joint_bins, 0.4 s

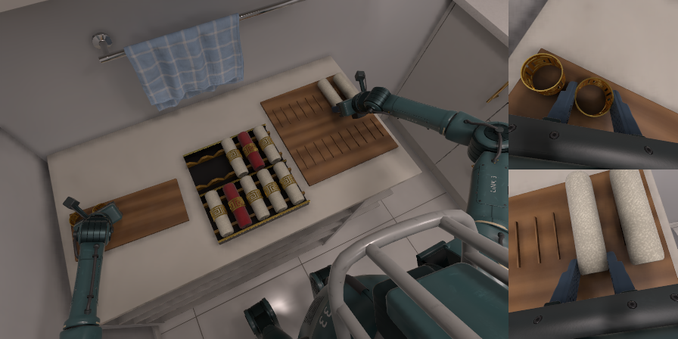R joints 90 55 -113 74 -103 37 32, 637 -406 33, 58 -2 -82, -2 -100 1, 38. L joints 62 60 -72 77 56 -46 -144, 624 450 29, 63 11 -77, 16 -99 0, 45. Torso joints 321. Base. Camera 168 171 893, 40 -20 -90, -44 -90 0

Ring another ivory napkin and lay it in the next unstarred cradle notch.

137 132 132 136 129 140 127 62 142 131 134 135 148 105 118 79 128 128 128 128
